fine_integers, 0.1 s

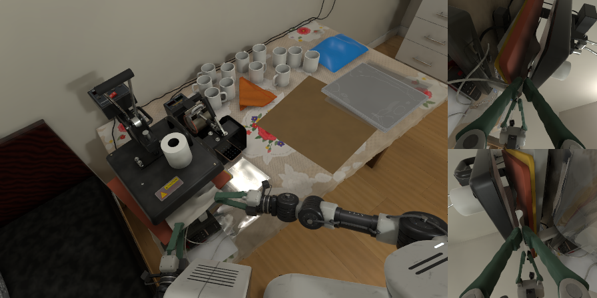R 496 390 900, 10 98 -17, -9 -16 -98, 1. L 367 503 901, 98 15 -16, 14 13 98, 1. Camera 95 205 1779, 57 19 -80, 17 -98 -11
49553,39030,89984,-17357,1519,-201,136,36721,50343,90134,11528,14932,11613,133

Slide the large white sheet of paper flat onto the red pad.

50303,39955,89807,-17411,1471,-43,52,37169,51043,90040,11404,15155,11716,49
